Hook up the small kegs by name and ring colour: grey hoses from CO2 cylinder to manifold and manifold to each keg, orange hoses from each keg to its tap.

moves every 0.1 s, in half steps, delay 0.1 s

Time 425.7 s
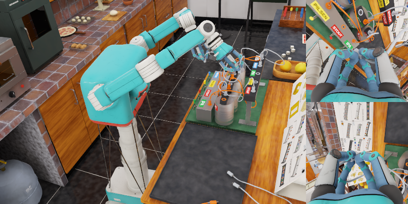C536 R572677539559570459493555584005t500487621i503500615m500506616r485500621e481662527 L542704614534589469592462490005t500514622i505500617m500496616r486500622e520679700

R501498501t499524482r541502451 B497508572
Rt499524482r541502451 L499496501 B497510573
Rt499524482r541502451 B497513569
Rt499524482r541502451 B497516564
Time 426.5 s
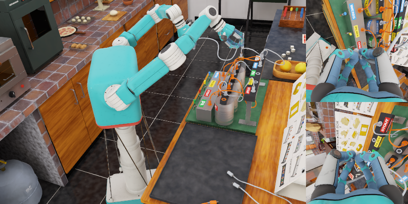C536 R586677590569570482465555576005t500487621i503500615m500506616r485500621e504662548 L531704651542589482590462522005t500514622i505500617m500496616r486500622e481679724

R498498496t499524482r541502451 L500498497
Rt499524482r541502451
Rt499524482r541502451
Rt499524482r541502451
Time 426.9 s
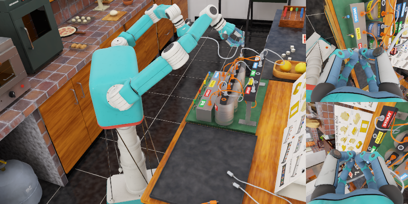C536 R586677590569570482464555576005t500487621i503500615m500506616r485500621e505662548 L531704651542589482590462523005t500514622i505500617m500496616r486500622e480679724

R497496500t499524482r541502451
Rt499524482r541502451 L497496497
Rt499524482r541502451
Rt499524482r541502451
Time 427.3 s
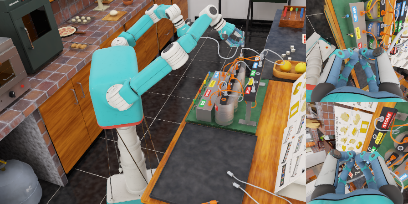C536 R586677590569570482465555576005t500487621i503500615m500506616r485500621e504662547 L531704650542589482590462522005t500514622i505500617m500496616r486500622e481679724

Rt499524482r541502451
Rt499524482r541502451 B500500500
Rt499524482r541502451
Rt499524482r541502451
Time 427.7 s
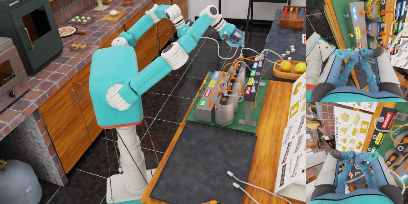C536 R585677590569570482465555576005t500487621i503500615m500506616r485500621e504662547 L531704650542589482590462523005t500514622i505500617m500496616r486500622e480679724

Rt499524482r541502451
Rt499524482r541502451
Rt499524482r541502451
Rt499524482r541502451
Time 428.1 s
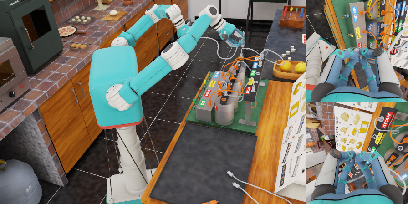C536 R586677590569570482465554576005t500487621i503500615m500506616r485500621e504662547 L531704650542589482590462522005t500514622i505500617m500496616r486500622e481679724

Rt499524482r541502451
Rt499524482r541502451
Rt499524482r541502451
Rt499524482r541502451
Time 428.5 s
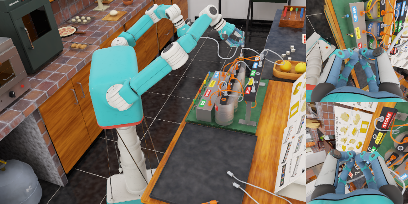C536 R586677590569570482465555576005t500487621i503500615m500506616r485500621e504662547 L531704650542589482590462522005t500514622i505500617m500496616r486500622e481679724

Rt499524482r541502451
Rt499524482r541502451
Rt499524482r541502451
Rt499524482r541502451
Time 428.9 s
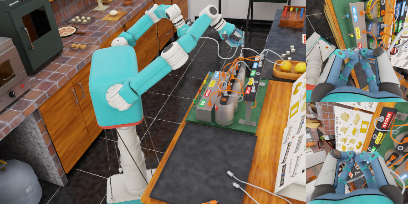C536 R586677590569570482465555576005t500487621i503500615m500506616r485500621e504662547 L531704650542589482590462522005t500514622i505500617m500496616r486500622e481679724

R500502500t499524482r541502451
R513526501t499524482r541502451
R527554503t499524482r541502451
R541578505t499524482r541502451
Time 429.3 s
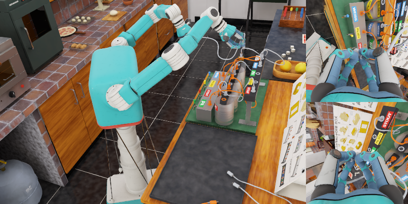C536 R588681590569570482465555576005t500487621i503500615m500506616r485500621e505663547 L531704650542589482590462522005t500514622i505500617m500496616r486500622e481679724

R547590504t499524482r541502451
R547598504t499524482r541502451
R544600504t499524482r541502451
R536596502t499524482r541502451
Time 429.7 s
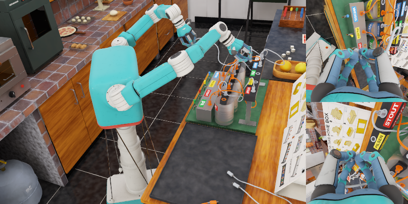C536 R600705591569570482465555576005t500487621i503500615m500506616r485500621e512677551 L531704650542589482590462522005t500514622i505500617m500496616r486500622e481679724

R525586498t499524482r541502451
R514566496t499524482r541502451
R505544497t499524482r541502451
R500520500t499524482r541502451
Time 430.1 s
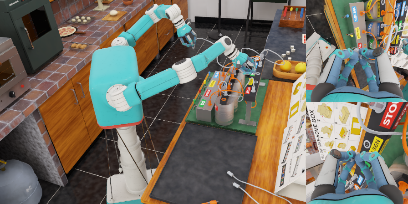C536 R605721591569570482465555576005t500487621i503500615m500506616r485500621e515686551 L531704650542589482590462522005t500514622i505500617m500496616r486500622e481679724

R499504501t499524482r541502451
Rt499524482r541502451
Rt499524482r541502451
Rt499524482r541502451
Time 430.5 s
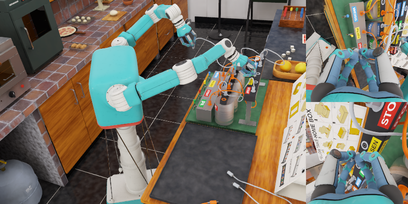C536 R605722591569570482465555576005t500487621i503500615m500506616r485500621e515686551 L531704650542589482590462522005t500514622i505500617m500496616r486500622e481679724

Rt499524482r541502451
R498498496500502503500t499524482r541502451
R503504484497502513500t499524482r541502451
R506512476494502519500t499524482r541502451
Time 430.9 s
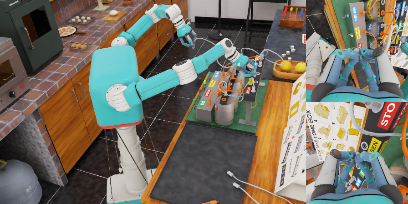C536 R605722590568571481464554576005t500487621i503500615m500506616r485500621e515686552 L531704650542589482590462522005t500514622i505500617m500496616r486500622e481679724

R505514483497500513500t499524482r541502451
R501510493t499524482r541502451
R497508497t499524482r541502451
R496508499t499524482r541502451
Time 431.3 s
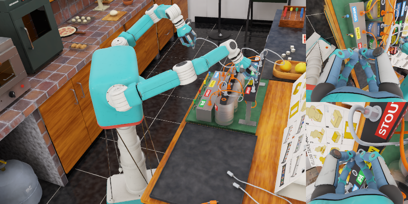C536 R606726587562576479460553575005t500487621i503500615m500506616r485500621e515690555 L531704650542589482590462522005t500514622i505500617m500496616r486500622e481679724

R497508500t499524482r541502451
R500510500t499524482r541502451
R499514499t499524482r541502451
R499516499t499524482r541502451
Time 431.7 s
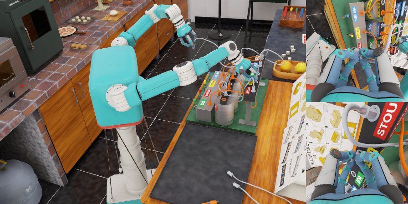C536 R606727587563575480461553575005t500487621i503500615m500506616r485500621e515690554 L531704650542589482590462522005t500514622i505500617m500496616r486500622e481679724

R499516499t499524482r541502451
Rt499524482r541502451
Rt499524482r541502451
Rt499524482r541502451
R500514497t499524482r541502451
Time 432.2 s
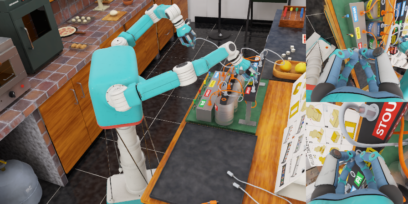C536 R606728587563575480461553575005t500487621i503500615m500506616r485500621e515690554 L531704650542589482590462522005t500514622i505500617m500496616r486500622e481679724

R500518497t499524482r541502451
R501524499t499524482r541502451
R501530499t499524482r541502451
R501534499t500528475r540500459
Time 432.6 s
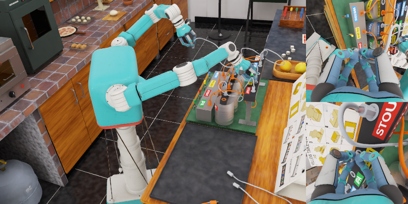C536 R606728587563575480461554575005t500487621i503500615m500506616r485500621e515691554 L531704650542589482590462523005t500514622i505500617m500496616r486500622e481679724

R503538497
R504538498
hold
R501528499
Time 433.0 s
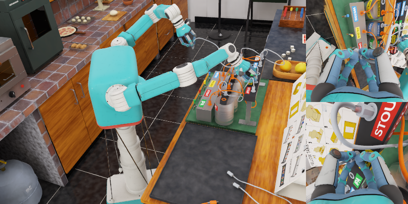C536 R606729587564574480462554575004t500488620i503500615m500506616r484500621e515692554 L530704650543589482590462522005t500514622i505500617m500496616r486500622e481679724

R500514500
R499502499
R499494499
R497490500
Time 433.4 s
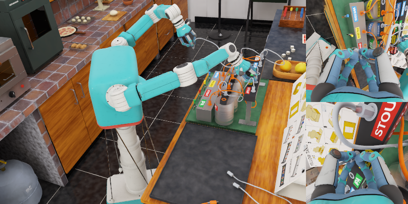C536 R606729587563575480461553575004t500488620i503500615m500506616r484500621e515691554 L531704650542589482590462522005t500514622i505500617m500496616r486500622e481679724

R497490500
hold
hold
Rt500519486i480500482m500478482r531500476
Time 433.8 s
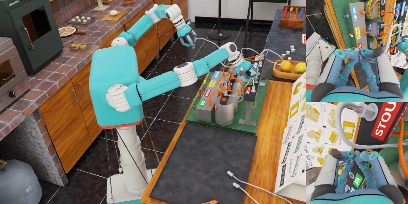C536 R606729587562576480460553575004t500488620i503500615m500506616r484500621e515691554 L532704650542589482590462522005t500514622i505500617m500496616r486500622e481679724

Rt500505497i494500496m500494496r509500496
R497490500t500499500i501500500m500501500r499500500
Rt500498500i502500500m500501500r499500500
Rt500497499i503500500m500501499r498500499
